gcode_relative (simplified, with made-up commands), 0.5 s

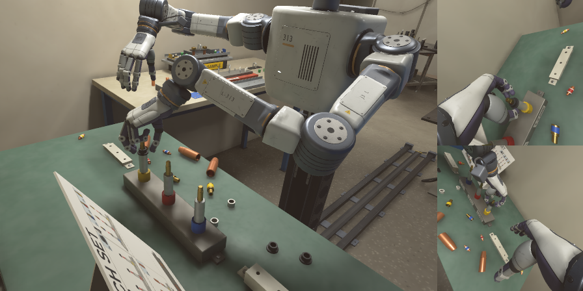R 465 -302 231, 0 0 -100, 86 50 0, 96, tips 15 -12 123, 21 106 124, 4 106 125, -13 107 122, -28 104 102. L 578 -104 133, 6 0 -100, -87 49 -5, 31, tips 15 -24 125, 24 -70 125, 6 -69 125, -10 -40 65, -21 -39 58. Base. Camera 879 488 502, -60 -64 -48, -75 66 7

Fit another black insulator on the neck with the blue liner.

T2 G91 G1 X0.1 Y0.2 Z19.9 A0.0 B-0.1 C-1.0 S30.5
T2 M100 (little) -0.1 0.1 1.0
